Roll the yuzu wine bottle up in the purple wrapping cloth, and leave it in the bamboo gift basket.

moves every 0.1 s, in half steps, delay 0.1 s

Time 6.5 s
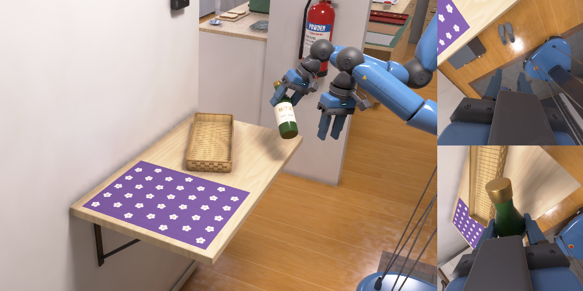C528 R557667634453588503582542538059e664632628 L585662570487599498593512536036e657632532

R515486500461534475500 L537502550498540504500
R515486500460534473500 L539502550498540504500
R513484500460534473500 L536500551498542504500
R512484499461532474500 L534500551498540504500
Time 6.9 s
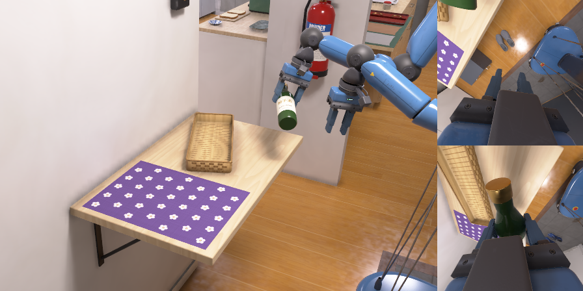C528 R560665634471594485595530503059e655629632 L593663581484599501599515504036e661633534

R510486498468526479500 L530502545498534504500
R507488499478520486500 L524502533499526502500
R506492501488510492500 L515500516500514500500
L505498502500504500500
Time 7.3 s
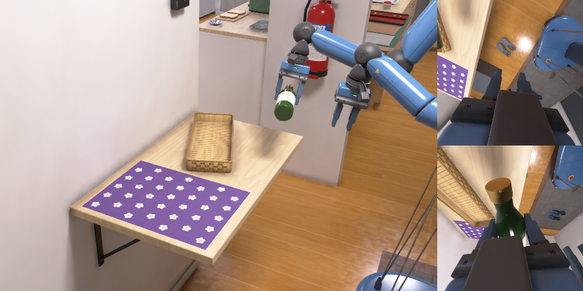C528 R562663634480593470597514480059e650626635 L599663590483598504597517481036e663633535

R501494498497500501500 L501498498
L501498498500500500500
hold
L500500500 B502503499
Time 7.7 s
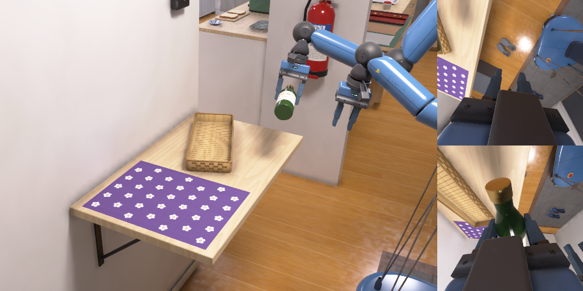C528 R562663634481593470597514480059e650626636 L599663590483598504596517480036e663633535

B505508498
B508514497
B512519495
B516525494
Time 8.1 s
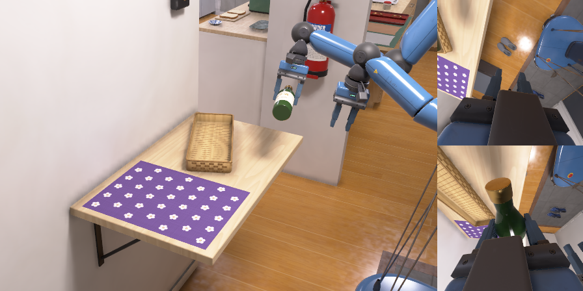C528 R560662632480593469597514479059e648626633 L597663588483598503596517479036e660633532

B519530493
B521534492
B524538490
R501496498497500501500 B527542489
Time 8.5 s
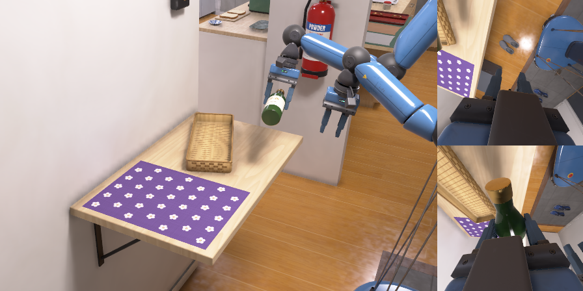C528 R550663622480593470596514477059e640626623 L586663577483598504596517477036e650633522

B529546488
R499496497 B531549488
B533552487
B534555486
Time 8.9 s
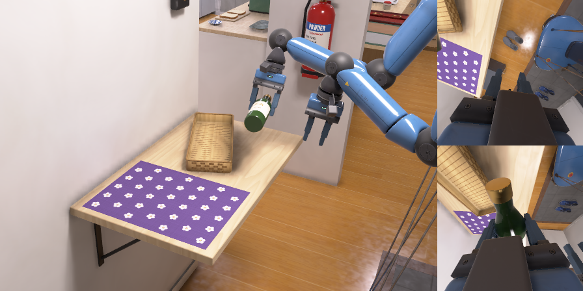C528 R537662608478593470595514473059e626626606 L571663562483598505595517473036e633633505

B535557486
B537558486
B538559485
B537559485
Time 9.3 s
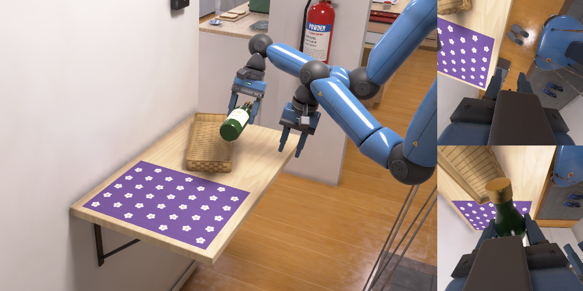C528 R519662592477593472594514469059e609626586 L551663544483598505594517469036e611633485

B537558485
B537557486
B536557486
B534556486
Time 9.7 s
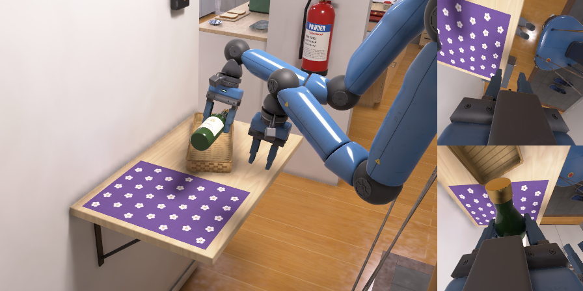C528 R500663576476593473593514465059e590626567 L530663527484598506592517465036e587633465

B533553486
B532550488
B530547489
B527544489
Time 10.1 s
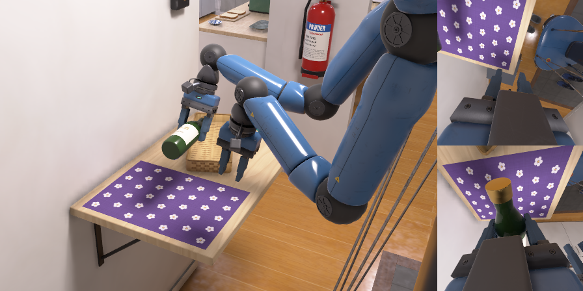C528 R483662563475593474591514461059e572626550 L511663512484598507591517461036e565633448

B525540489
B522535491
B519530493
B516526494
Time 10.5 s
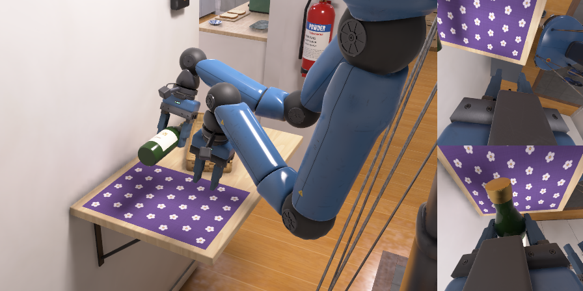C528 R470663554474593475590514458059e558626537 L496663503485599507589517459036e548633436

B513521494
B510515496
B506509498
B502504499
